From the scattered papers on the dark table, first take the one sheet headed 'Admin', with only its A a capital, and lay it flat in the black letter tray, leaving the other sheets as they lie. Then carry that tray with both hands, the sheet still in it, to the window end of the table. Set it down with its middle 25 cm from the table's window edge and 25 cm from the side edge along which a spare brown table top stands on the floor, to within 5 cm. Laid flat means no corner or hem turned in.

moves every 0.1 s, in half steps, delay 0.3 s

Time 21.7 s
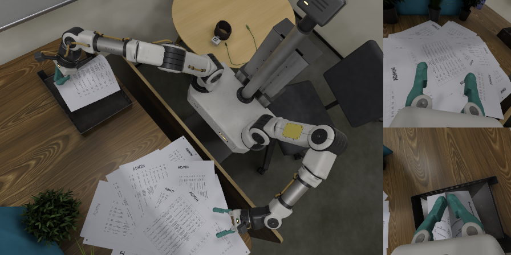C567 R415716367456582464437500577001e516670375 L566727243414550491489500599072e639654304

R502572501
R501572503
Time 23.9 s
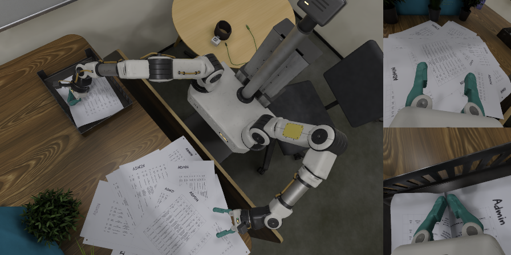C567 R414759366456582464437500577001e507683373 L566727243414550491489500599072e639654304

hold
R502504501500500500540
R502504501500500500540
R501504503500500500540
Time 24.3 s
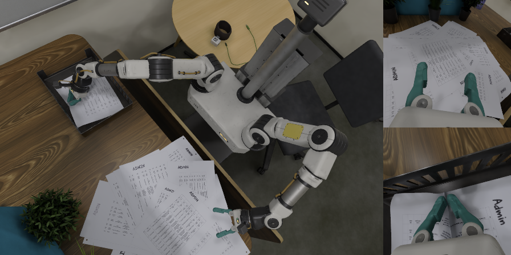C567 R414759366455582464437500577001e507683373 L566727243414550491489500599072e639654304

R501504503500500500540
R502504501500500500540
R502506501501500498527
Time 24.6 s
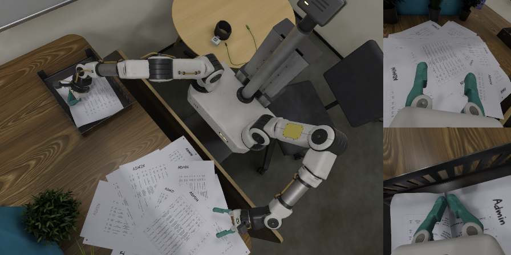C567 R414759366455582464437500578001e507683373 L566727243414550491489500599072e639654304

hold
hold
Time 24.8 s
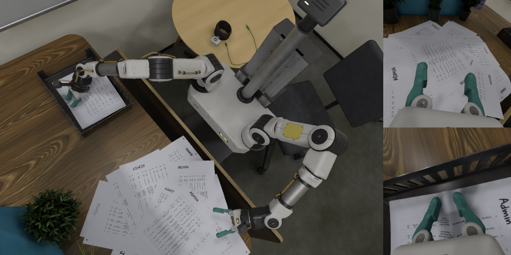C567 R414759367455581464437500578036e507683373 L566727243414550491489500599072e639654304

R500504500
hold
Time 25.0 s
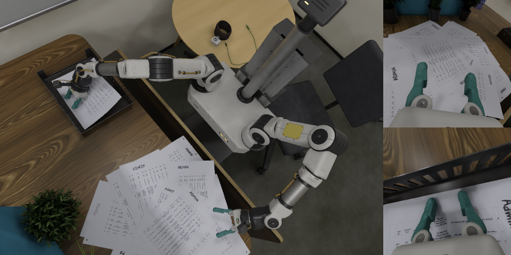C567 R414759367455582464437500578041e507683373 L566727243414550491489500599072e639654304

hold
hold
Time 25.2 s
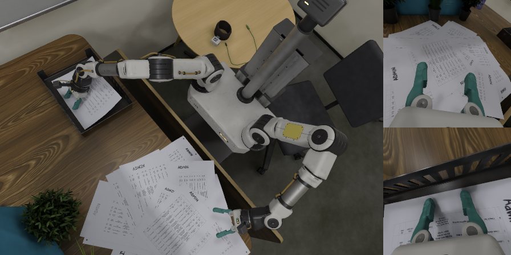C567 R414759366455582464437500578050e507683373 L566727243414550491489500599072e639654304

hold
hold
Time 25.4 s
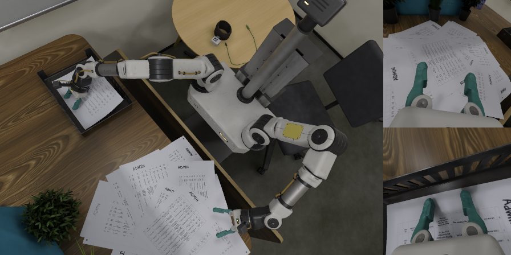C567 R414759366455582464437500578050e507683373 L566727243414550491489500599072e639654304

hold
hold
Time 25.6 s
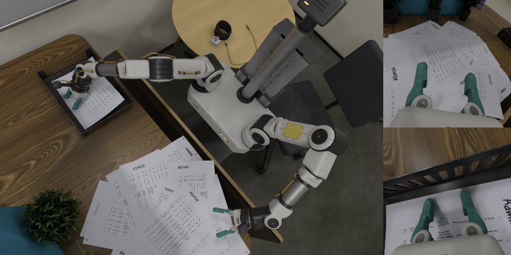C567 R414759366455582464437500578050e507683373 L566727243414550491489500599072e639654304

hold
hold
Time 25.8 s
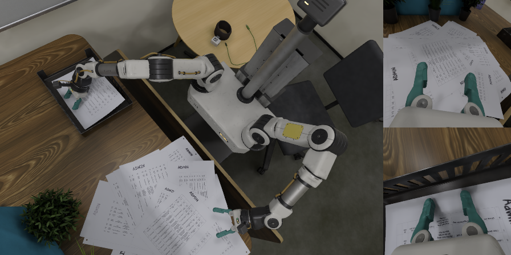C567 R414759366455582464437500578050e507683373 L566727243414550491489500599072e639654304

hold
hold
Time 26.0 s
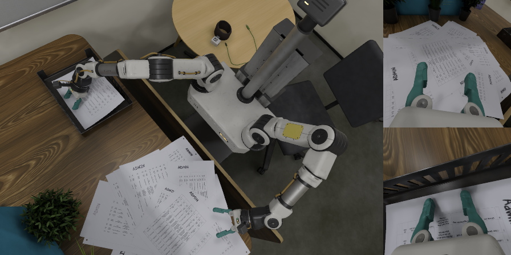C567 R414759366455582464437500578050e507683373 L566727243414550491489500599072e639654304

hold
hold
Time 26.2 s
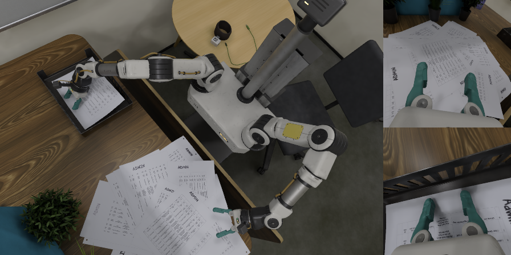C567 R414759366455582464437500578050e507683373 L566727243414550491489500599072e639654304

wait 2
R501482503500500500500 L479500512500504500500
R501458503500502500500 L457500524499510502496
R503426505497508501500 L431502537499514502500
R508410509496518501500 L416504544497518503494
R513408517496528501500 L402504550497520503500
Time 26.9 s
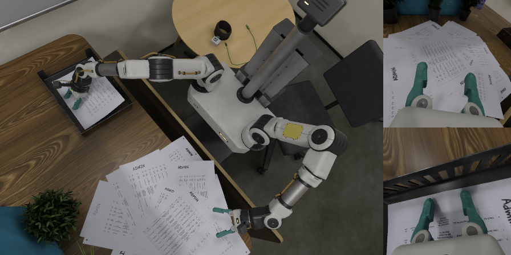C567 R414757366455582464437500578050e508681373 L563727244414550492491500600072e638655303

R515426526494534500497 L397504553497522503493
R517456537494538500500 L396504555499522504500
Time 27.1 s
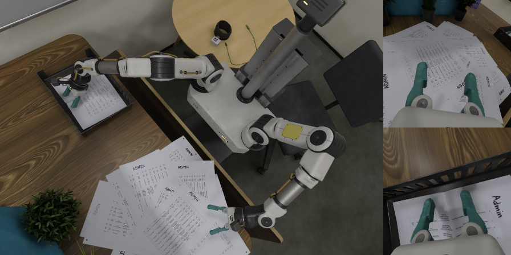C567 R414752367455582464438500579050e510680372 L558727246413549495494500600072e638655302

R518480548494540500500 L393506558499524504497
R521496553494540500500 L395506558497522503500
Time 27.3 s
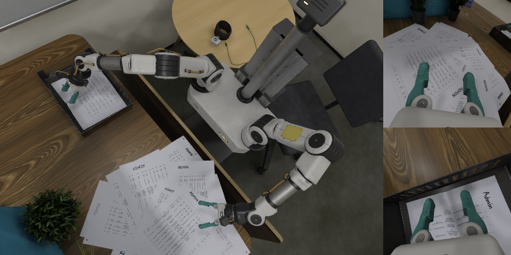C567 R416741368450581468448502585050e516672371 L546728252413548502503501600063e635657296

R523500554494538500500 L397506563497522503500
R522500555494538500500 L408504577499522504500
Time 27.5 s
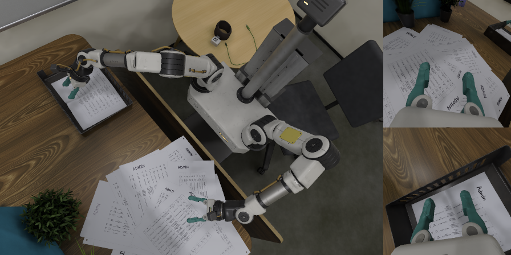C567 R417738371447580472456503590047e517671371 L539729256412548507509502600063e633659294

R523500554494540500500 L418504589499520504496
R523500554494540500497 L427504596497520503500
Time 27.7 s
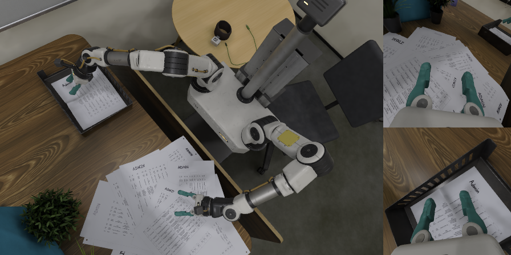C567 R419737377443579478472506596047e521668371 L526730263413547515519503598060e626662288

R523500554494538500500 L431504597497520503497
R523500554494538500500 L431504597499520504500
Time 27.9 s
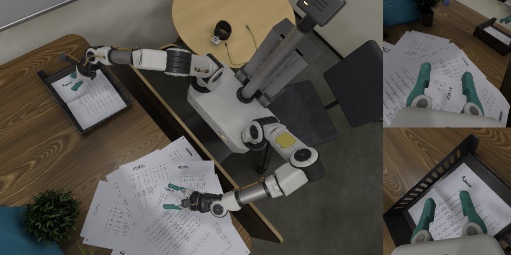C567 R421737381441579483481507598047e522667370 L519730268414546520524503597060e623664286

R523502554494540500500 L430504599499520502500
R523500552494540500495 L430504599499520502500
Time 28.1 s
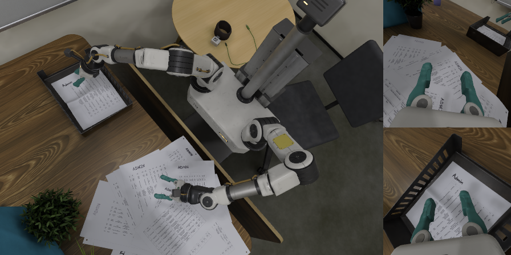C567 R423737388439578490498510599047e524665370 L509731280415545527532504595053e617666284

R523500554494540500500 L432504600497520503496
R523500552496538501500 L436504601497520503500
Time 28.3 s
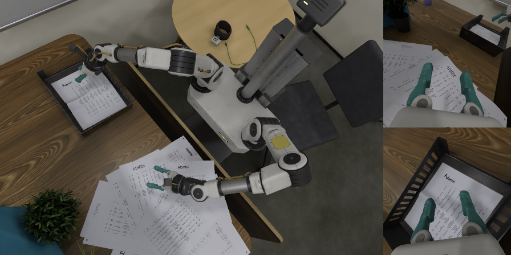C567 R425738392438578495507512599047e525665370 L504731287416545531537505593053e614667283

R524500554496538501500 L443504604497520503500
R525500552494538500500 L458504610499518504500
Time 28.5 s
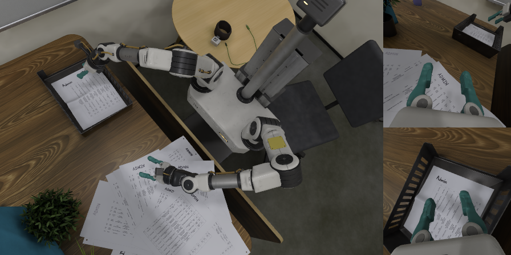C567 R428738398438578503524515596047e526665368 L495732299419544538545505589050e604670283

R524500554494540500497 L472504617499518504495
R525500552494540500500 L480504620499518504500
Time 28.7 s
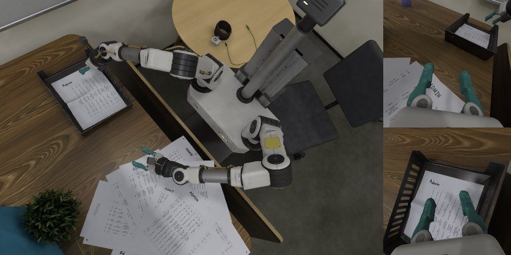C567 R430738403438578510536517592042e527666366 L489733309421544543551507586049e597672284

R525500552494538500500 L482504620499518504500
R523500547494536500500 L484504621499518502500
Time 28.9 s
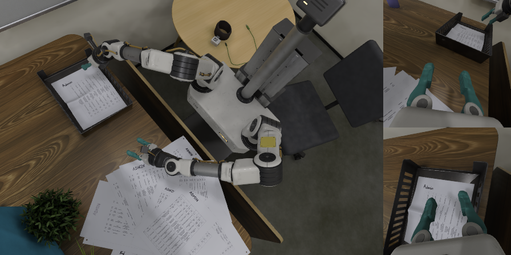C567 R432738408440578516548519586039e527667365 L485733319423543548556508583045e592674284

R520502542496532501500 L485504619499518502496
R517510533497526501500 L485502619497518503500
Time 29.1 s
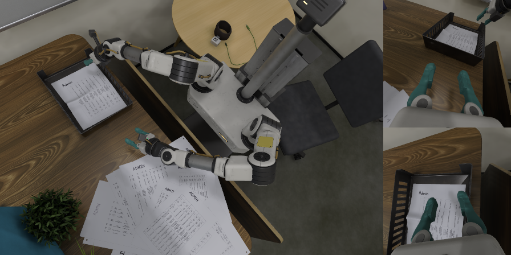C567 R434738412442579521556521580039e526668364 L484734328425543551560509580044e590675285

R513518525497518501500 L485504617497518503500
R508514515498510499500 L486504609499516504500
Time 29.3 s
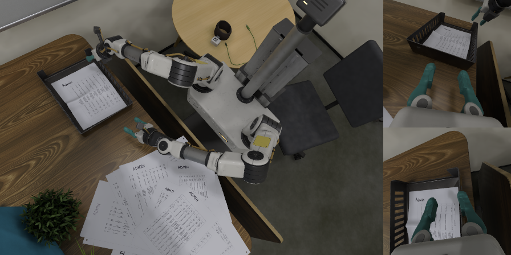C567 R436738418445579527568523570039e525671361 L481735343429543556565509575041e582678289

R506506506500504500500 L487506597499514502500
L491512573499512502500
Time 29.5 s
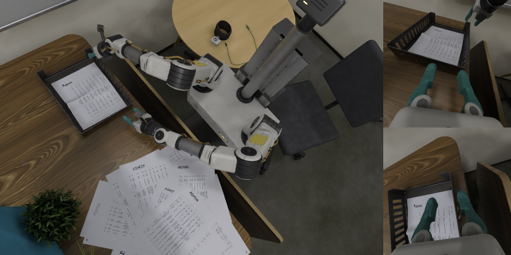C567 R437739420447579530572524565039e525672361 L480735352432542559569510572040e579679291

L494516551499508502497
L498514527
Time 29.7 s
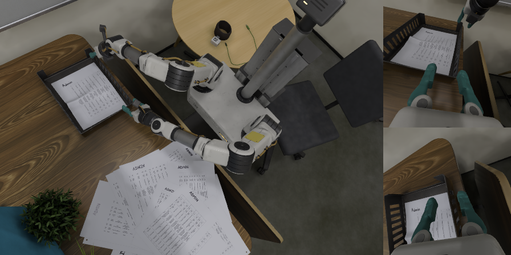C567 R438741422448580531575524562039e523673361 L478736363435542563573511568040e574680295

hold
L504500501
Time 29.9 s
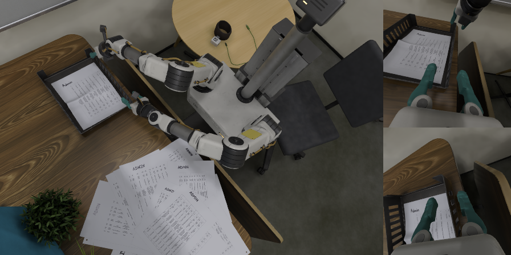C567 R438741422448579532575524562039e524673360 L477737372438542566576512564040e569683300

hold
hold
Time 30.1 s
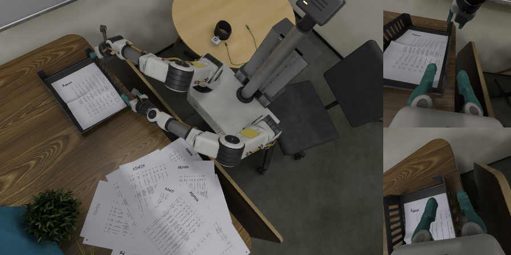C567 R438741422448579532575524562039e524673360 L476739374438542567577512563040e568684300

hold
hold
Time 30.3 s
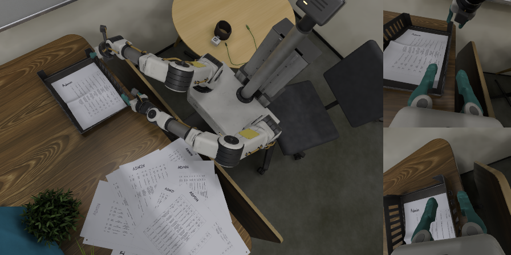C567 R438741422448579532575524562039e524673360 L476739374438542567576512563037e568684300

hold
hold
L503496497
L504496495
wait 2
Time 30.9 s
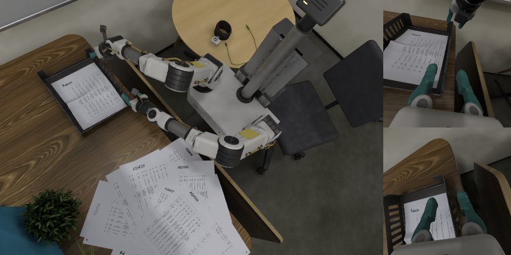C567 R438741422448579532575524562039e524673360 L476739374438542567576512563037e568684300

hold
R502508501 L501506503500502500500
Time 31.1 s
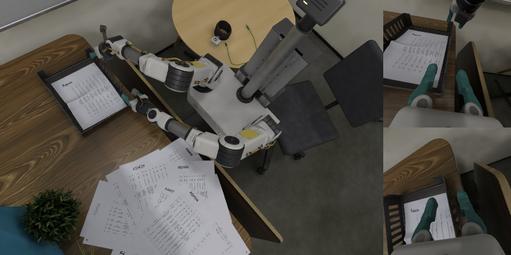C567 R438741422448579532575524562039e524673360 L477739374438542566576512563037e568684300

R500520500 L501514503
R497532501 L501522504
R497534501 L499526504
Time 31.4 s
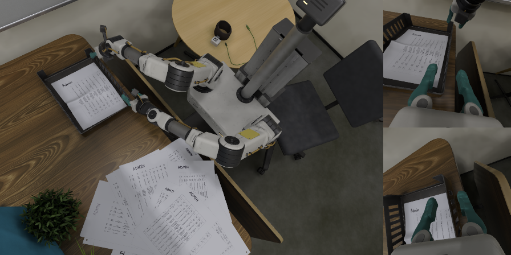C567 R438741422448579532575524562039e524673360 L477739374438542566576512563037e568684300

R497534501498502499500 L501526504
R499528502 L501520503
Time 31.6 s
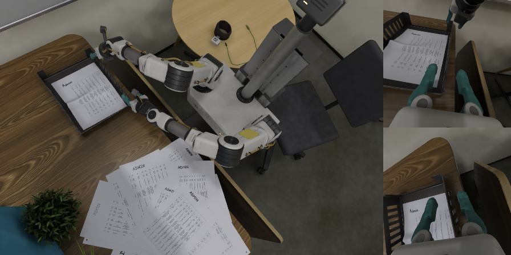C567 R438743422448579532575524562039e523674361 L477740374439542567577512563037e568685300

R499522502 L501516503
R500516500 L500512500
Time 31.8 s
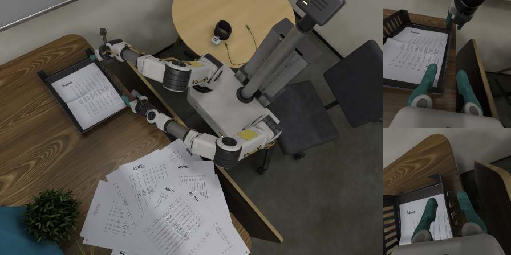C567 R437747422448579532575524562039e521675361 L476743374439542567577512563037e567688299

L502506501
hold
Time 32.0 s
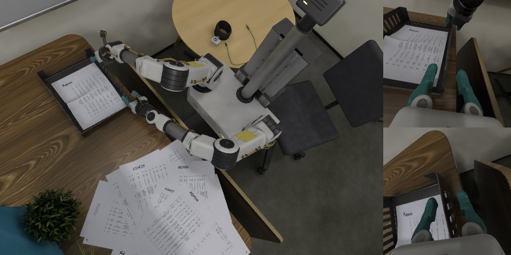C567 R437750423449580532575524561039e520676362 L476745375439542567577512563037e566690299

hold
R504498501499500502461 L502498501500500500463
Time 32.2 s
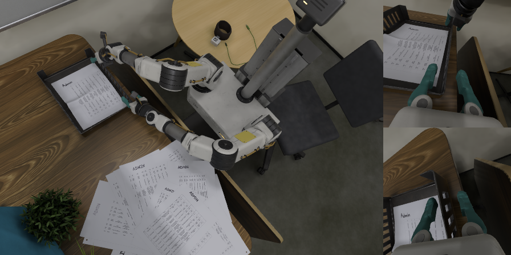C567 R437752423449580532576524561039e519677362 L476747375439542567577512563037e566692299

L502498501
hold
